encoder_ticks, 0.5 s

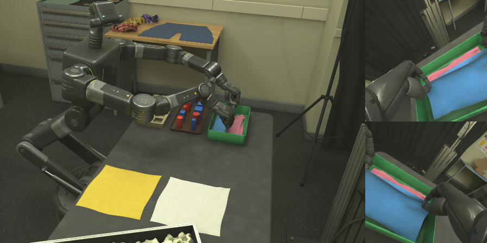R joints 90 10 -83 65 42 -61 66, 707 13 72, 14 12 -98, 99 -1 14, 0, tips 16 47 124, 16 62 125, 6 45 65, -10 42 58, -22 41 53. L joints 86 38 -78 75 53 -51 46, 715 208 72, 15 -12 -98, -99 1 -15, 0, tips 16 -39 123, 17 -53 123, 7 -45 63, -10 -43 56, -22 -42 51. Torso joints 176. Base. Camera 812 -1431 932, -19 84 -51, 97 24 4
3068,2161,1104,2789,2521,1353,2802,0,16,47,124,16,62,125,6,45,65,-10,42,58,-22,41,53,3031,2477,1165,2900,2652,1466,2574,0,16,-39,123,17,-53,123,7,-45,63,-10,-43,56,-22,-42,51,176,0,0,2048

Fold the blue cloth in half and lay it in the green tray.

3054,2123,1107,2687,2517,1412,2768,0,16,52,122,16,56,124,6,45,65,-10,43,57,-22,41,53,3023,2432,1163,2803,2666,1511,2528,0,17,-48,120,18,-46,120,7,-44,63,-11,-43,56,-21,-42,51,176,0,0,2048
